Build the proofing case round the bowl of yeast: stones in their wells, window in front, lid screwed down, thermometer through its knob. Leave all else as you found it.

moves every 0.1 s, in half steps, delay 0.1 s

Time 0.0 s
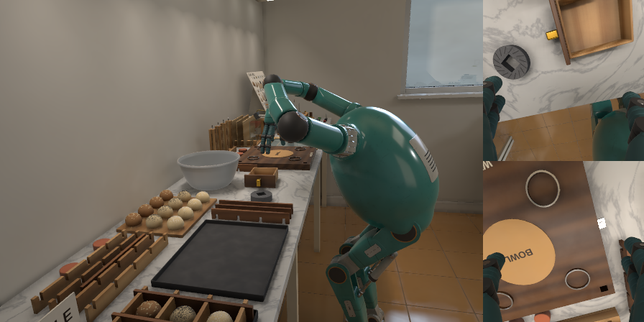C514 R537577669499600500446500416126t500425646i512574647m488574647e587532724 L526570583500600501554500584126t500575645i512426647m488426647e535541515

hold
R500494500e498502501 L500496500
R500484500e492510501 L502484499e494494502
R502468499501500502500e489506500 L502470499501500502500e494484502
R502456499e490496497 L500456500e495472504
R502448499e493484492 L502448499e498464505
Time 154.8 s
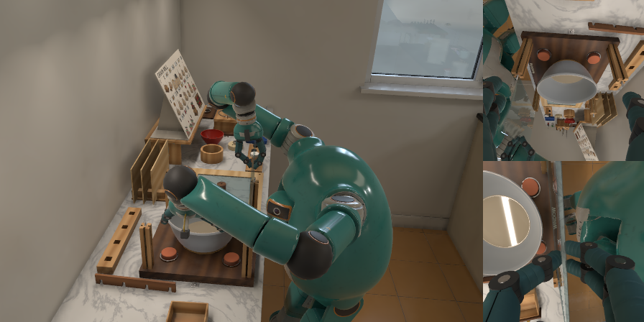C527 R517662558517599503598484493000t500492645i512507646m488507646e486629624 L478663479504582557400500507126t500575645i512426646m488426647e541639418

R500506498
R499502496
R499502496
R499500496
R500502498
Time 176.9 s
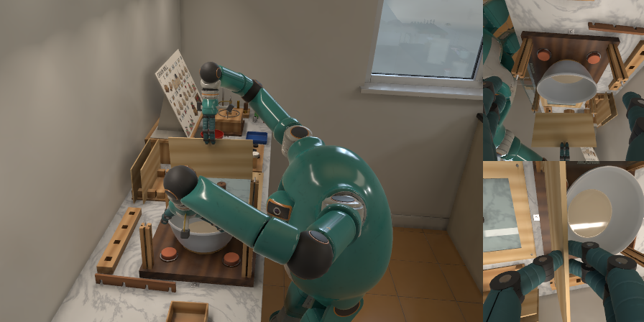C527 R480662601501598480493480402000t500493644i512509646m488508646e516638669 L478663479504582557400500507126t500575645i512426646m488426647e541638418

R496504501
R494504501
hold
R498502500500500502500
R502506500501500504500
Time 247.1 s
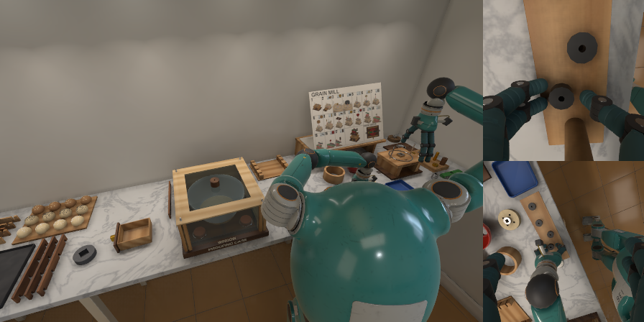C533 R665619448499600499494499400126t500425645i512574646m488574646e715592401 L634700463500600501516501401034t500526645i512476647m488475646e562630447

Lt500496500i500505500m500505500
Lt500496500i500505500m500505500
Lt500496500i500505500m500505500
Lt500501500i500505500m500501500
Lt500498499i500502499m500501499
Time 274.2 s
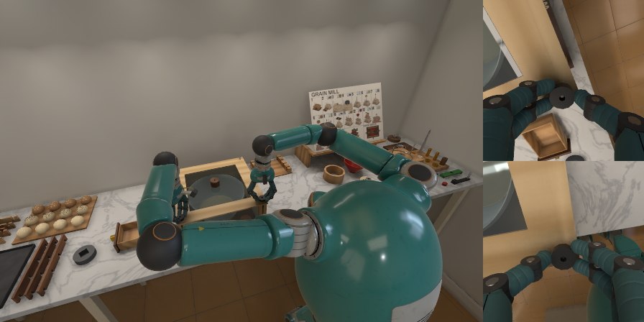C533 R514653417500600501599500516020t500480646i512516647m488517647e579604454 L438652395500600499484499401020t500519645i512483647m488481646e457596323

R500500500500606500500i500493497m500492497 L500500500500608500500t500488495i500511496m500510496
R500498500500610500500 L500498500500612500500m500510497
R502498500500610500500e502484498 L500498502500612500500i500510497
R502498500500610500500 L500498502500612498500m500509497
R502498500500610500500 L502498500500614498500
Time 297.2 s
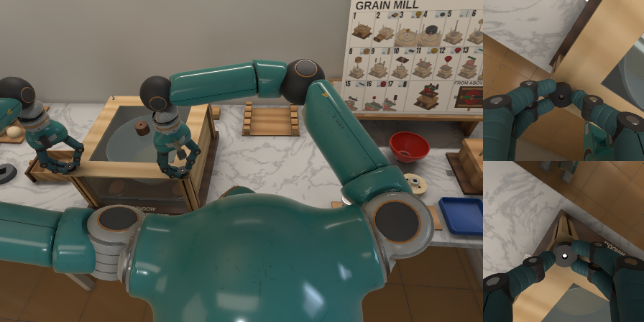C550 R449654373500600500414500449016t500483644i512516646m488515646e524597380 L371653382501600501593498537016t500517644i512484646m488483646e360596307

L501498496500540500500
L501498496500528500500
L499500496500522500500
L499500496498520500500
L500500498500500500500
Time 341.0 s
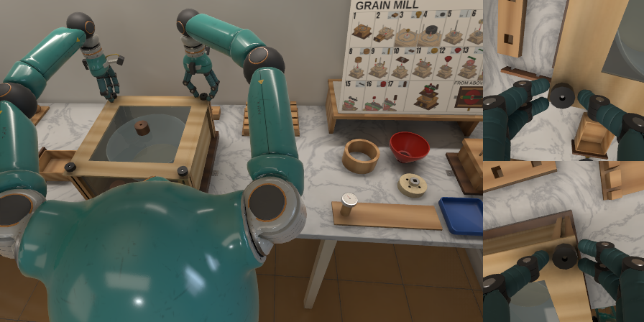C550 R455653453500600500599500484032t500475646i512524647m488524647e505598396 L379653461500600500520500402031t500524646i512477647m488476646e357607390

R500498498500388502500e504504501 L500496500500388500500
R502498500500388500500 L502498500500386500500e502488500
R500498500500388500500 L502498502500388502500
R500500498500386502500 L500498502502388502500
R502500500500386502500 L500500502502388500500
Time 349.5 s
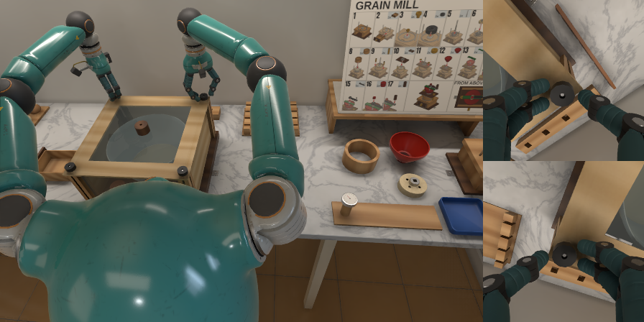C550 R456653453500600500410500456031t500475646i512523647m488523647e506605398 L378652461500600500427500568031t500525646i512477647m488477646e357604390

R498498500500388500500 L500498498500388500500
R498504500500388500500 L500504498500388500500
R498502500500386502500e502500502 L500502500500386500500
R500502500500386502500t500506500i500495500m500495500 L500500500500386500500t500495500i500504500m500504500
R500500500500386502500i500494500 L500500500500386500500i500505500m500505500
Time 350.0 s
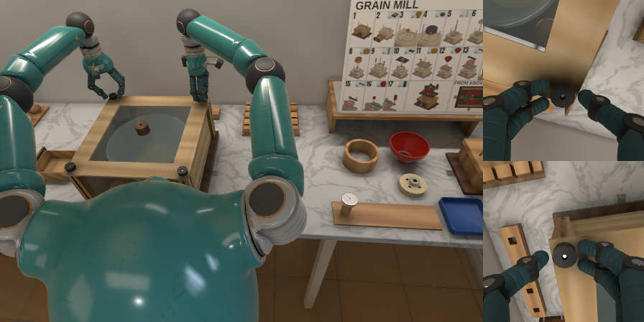C550 R456653453500600500493500400031t500475646i512523647m488523647e506606398 L378653461501600500404501471031t500525646i512477647m488477646e357603389

R500500500500396502500t500506500m500495500 L500500500502396502500t500495500i500505500
R500502500500434500500t500506500i500494500m500494500 L500502500500434500500t500495500i500505500m500505500
Rt500501500i500494500m500499500 L500500498500476500500t500500499i500502500m500505500
R500500500500496500500t500503499i500498499m500498499 Li500500499m500505500
Rt500508497i500496498m500495498 L500500500t500495498i500503499m500502499
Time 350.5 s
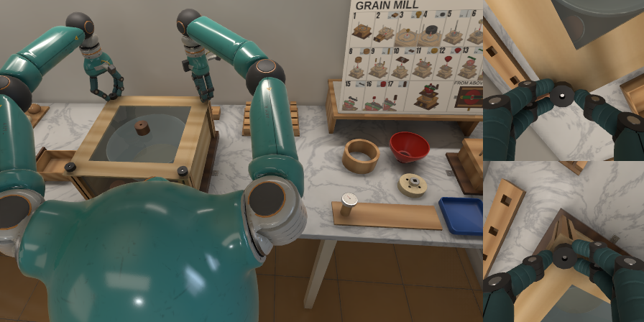C550 R455653453500600500551500414021t500480647i512517648m488518647e506607399 L378653461500600500438500421021t500520646i512482647m488482647e357602389

R500500500500508500500t500513495i500493497m500492497 L500500500500508500500t500490497i500507498m500505498
R500500500500546500500e500492498 L500500500500546500500t500488497i500508498m500506497
R500500500500588498500t500511496 L500500500500588500500t500490497
R500500500500608498500i500492497m500491497 L500500500500608500500i500508497m500507497
R500500500500614500500t500511496 L500500502498614500500
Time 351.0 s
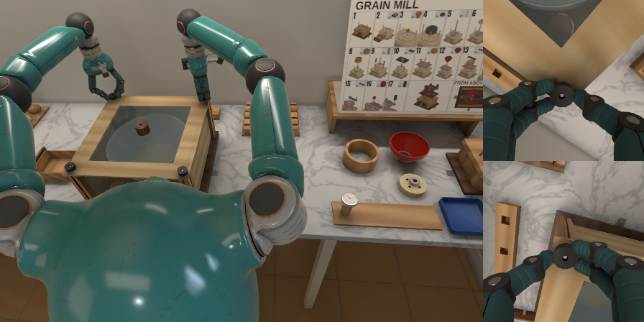C550 R456654453500600500511500401019t500482646i512517647m488518647e506606398 L378653461500600500411501454019t500518645i512482647m488483646e357602389

R500500500500614500500e502492500 L500500502498614500500t500490497
R500498500500612498500 L500500502500612500500
R500498500500612498500t500512495 L500500500500612498500t500489496i500508497m500507498
R500498500500614498500t500513495i500491497m500490497 L500500500500614498500
R500500500500614500500t500514494i500490496m500489496e502492498 L502500500500614500500i500509497
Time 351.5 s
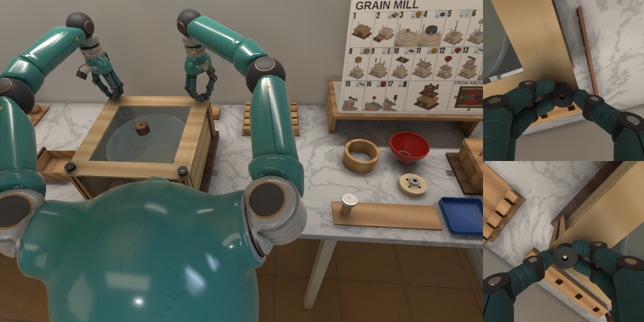C550 R456654453500600500419500441018t500482646i512517647m488518647e506605398 L378653461501600500416501554018t500519645i512483646m488483646e357604390

R500500500500614500500 L502500500500614500500m500508498
R500498500500612498500 L502500500500612500500t500488495m500508497
R498498500500612498500t500514495 L502500500500612500500t500486495i500510497m500509497
R498498500500614498500e502492498 L502500500500614500500
R500498500500614500500 L502500500500614500500t500487495
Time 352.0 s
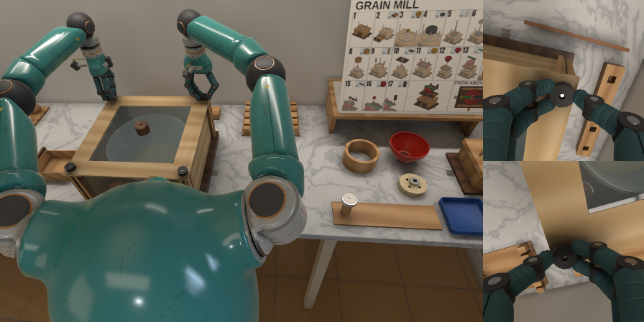C550 R456654453500600499408500540018t500482646i512516646m488517646e506604398 L379653461501600500504500600018t500518645i512483646m488483646e357605390

R500498500500614500500 L500498500500614500500
R500498500500614498500e497490496 L500498500498614500500
R498498500500612498500 L500500498498612500500
R498498500500612498500 L500500498500612500500
R500498500500614500500 L500500498500614500500
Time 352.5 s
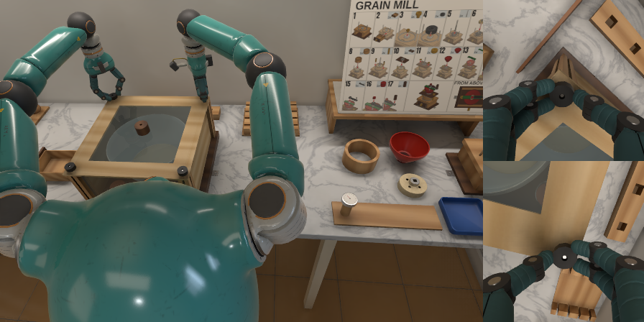C550 R455654453500600499488501599018t500481646i512516646m488517646e506602398 L379653461500600500589500546018t500518645i512483647m488483646e357606390

R500498502500614500500e500488498 L500500500500612500500
R500498502500614498500 L500500500500612500500
R500498500500614498500 L498498498500614498500
R500498502500612498500 L498498498500614498500
R500498502500612498500e495488495 L500500500500612500500
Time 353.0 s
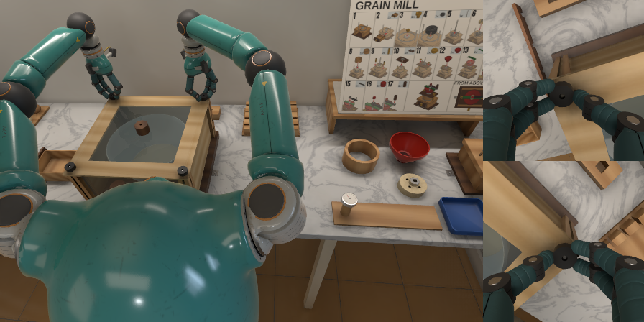C550 R455654453499600500580501559018t500481646i512516646m488517646e506600397 L379653461501600500584499446018t500518645i512483647m488483646e356607390

R500498500500614498500 L500500500500612500500
R500498500500614500500t500511496i500493498m500492498 L500498500500614500500t500490496i500508497m500507498
R500498500500612500500t500504499i500498499m500497499 L500498500500614500500t500497499i500503499m500502499
R500498500500604498500t500499500i500501500m500501500e495488497 L500498500500606500500t500501500i500499500m500499500
R500498500500566498500t500498500i500502500m500502500 L500500500500566500500t500502500i500498500m500498500
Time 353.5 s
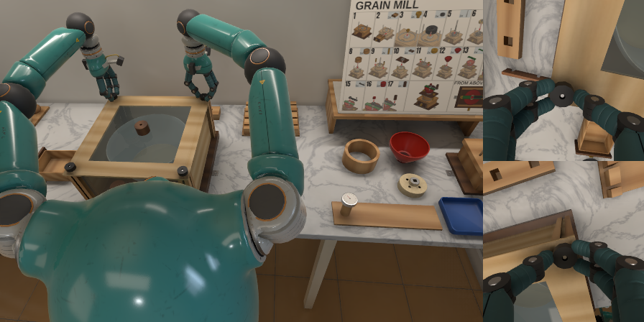C550 R455654453499600500592501461020t500481646i512517647m488518647e505598397 L378653461500600500496500400020t500519645i512482647m488483647e356607390

R500498500500524500500t500497500i500503500m500503500 L500500500500524500500t500503500i500496500m500496500
Rt500496500i500504500m500503500 Lt500504500i500496500m500495500
Rt500496500i500505500m500504500 Li500496500m500495500
Rt500497499m500502500 Lm500497500
R500500500500492500500t500499499i500502500 L500500500500492500500
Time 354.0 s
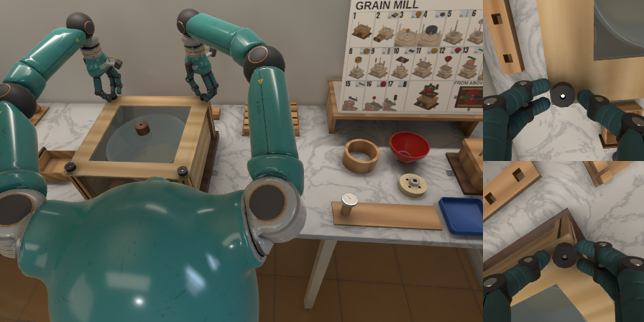C550 R455653453499600500583501444030t500476646i512522647m488523647e505597396 L378653461501600500477500403030t500524646i512477647m488477647e356608390

R500500498500454500500 L500498500500454500500
R500500498500412500500 L502498500500412500500
R500500500500392500500 L502498500500390500500
R500498500500388502500e502504500 L500498500500388500500e504490499
R500498498500388502500 L500498500500388500500
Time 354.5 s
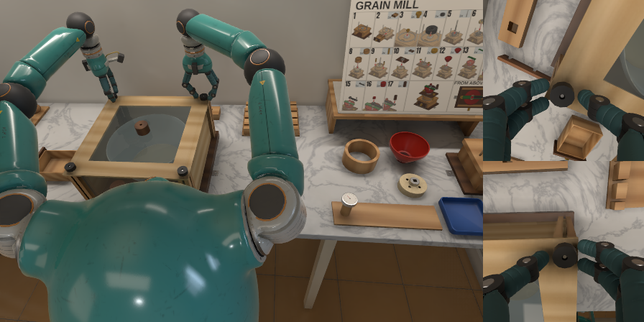C550 R455653453499600500600501504031t500475645i512523647m488523647e505599397 L379653461500600500540500408031t500524646i512477647m488477647e356607390

R502496498502386502500 L500496500500386500500
R502502500500386500500 L500500502500386500500
R502500502500388500500e500504502 L500500502500388502500
R500500500500388502500 L500500502500388502500
R500498498500388502500 L500500500500388500500
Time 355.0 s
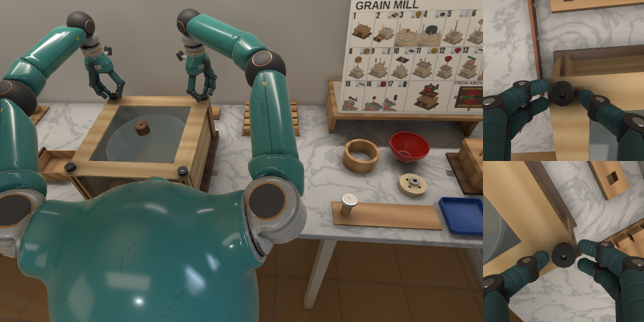C550 R456653453499600500547501589031t500475645i512523647m488523647e506601397 L379653461500600500599500488031t500524646i512477647m488477647e357606390

R502498500500388502500 L500496500502388500500
R502500502500386500500e498506498 L500498500500386500500
R500502500500386500500 L500500502500386500500
R500500500500388502500 L500500502500388502500
R500502500500388502500e500504500 L498502500500388502500
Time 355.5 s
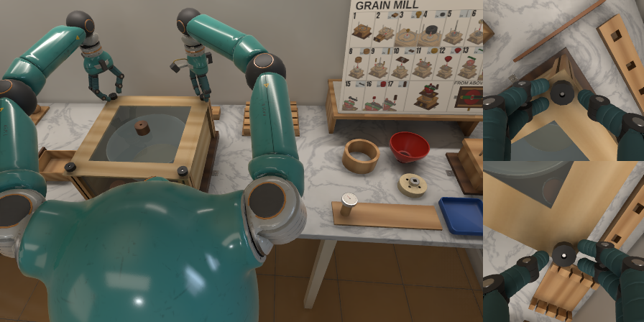C550 R456653453500600499446500584031t500475645i512523647m488523647e506602398 L379652461501600500560500580031t500524646i512477647m488477647e358605390

R502500502500388502500 L500500500500388500500
R500498502502386502500 L498498498500386500500
R500502502500388500500 L498502498500388500500
R500498500500388500500e498500500 L498500500500388500500
R500498500500388502500 L500498500500388500500
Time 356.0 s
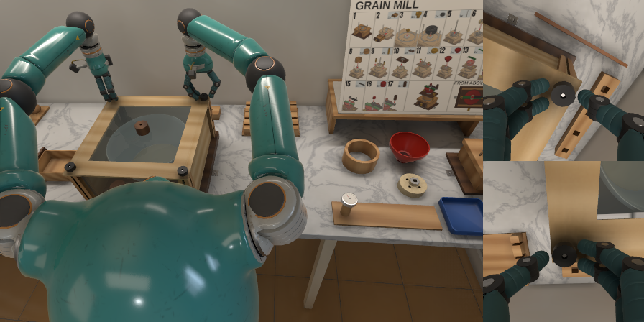C550 R456653453500600499400500496031t500475645i512523647m488523647e506605398 L378652461501600500461501592031t500524646i512477647m488477647e358605390

R500500500500388502500 L500500500500388502500
R500500502500386500500 L500500500500386502500
R498502502500386500500e498500498 L500500498500386500500
R498502500500388502500 L500502498502388500500e495490497
R498500498500388502500 L500502498500388500500
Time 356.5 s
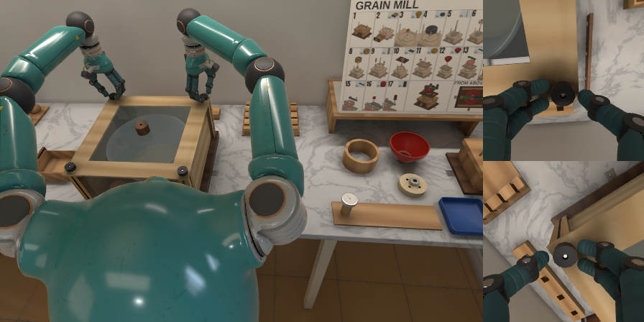C550 R456653453500600499453500412031t500475645i512523647m488523647e505605398 L378652461501600500401501512031t500524646i512477647m488477647e357604390

R500500500502388502500t500504500i500496500m500495500 L500500498500388500500t500495500i500505500m500504500
R500504500500386502500t500505500i500495500m500494500 L500502500500386500500m500505500
R500502500500394500500i500495500 L500502500500394500500t500495500i500505500m500505500
R498500500500434500500t500505500i500495500m500494500 L500500500500434500500t500495500i500506500m500505500
R500500500500476500500t500500501i500495500m500499500 L500500500500476500500t500499500i500506500m500505500
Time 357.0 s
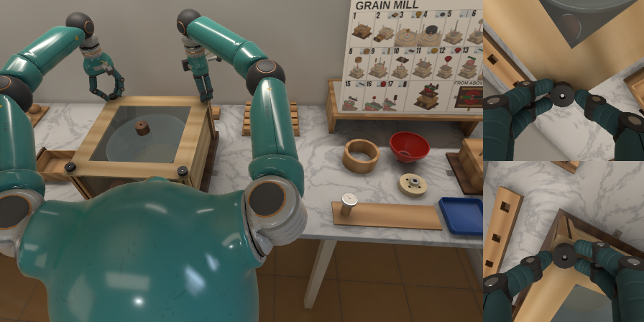C550 R455654453500600500547500412022t500479646i512519647m488519647e506607398 L378653461501600500435500424022t500520646i512481647m488481647e357602389

Rt500501500i500499500m500498500 Lt500498500i500501500m500501500
Rt500506498i500496498m500495498 Lt500493497i500504498m500504498
Rt500511495i500493497m500491496 L500500500500500500500t500488495i500507497m500507497
Rt500514494i500490496m500489495 Lt500485494i500510496m500510496
R500500500500522500500t500521491i500485494m500483493e502492500 L500500500500522500500t500478490i500516493m500515494
R500500500500562500500t500529484i500477490m500475489 L500498500500564500500t500469484i500524489m500523490
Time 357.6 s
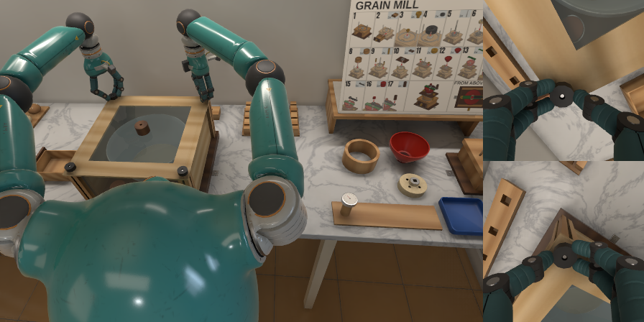C550 R455654453500600500551500414018t500481645i512517646m488517647e506607398 L378653461501600500438500421018t500518645i512483647m488483646e357602389

R502498500500590500500t500530484i500477490 L500498500500594500500t500469483i500524489m500523490
R502498500500598498500m500475489 L500498502500602500500i500524489m500524489
R502498500500600498500i500477490e498492498 L502498502500604500500
R502498500500602498500 L502498502500604500500
R502498500500602500500 L502498502500604500500
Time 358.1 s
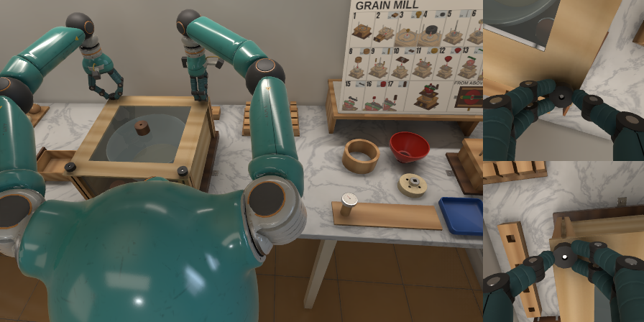C550 R455654453500600500478500402016t500482645i512516646m488516646e506606398 L378653461500600500401500488016t500517645i512484646m488483646e357603389

R500498500500600500500 L502498500500604500500
R500498500500600500500e500492498 L502498500500604500500
R500498498500602498500 L502498500500604500500
R500498498500602498500 L504498499500604500500
R500498498500600498500 L504498499498604500500
